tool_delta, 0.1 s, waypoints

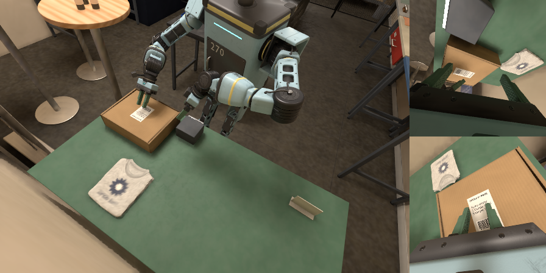R -257 755 731, -29 73 -61, -76 21 61, 35. L -32 669 633, -49 87 0, -23 -12 -97, 109. Base. Camera 900, 8 81 58, 99 -10 0

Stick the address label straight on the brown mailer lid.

R509499515496496486500 L526495484500500499501 B500500500
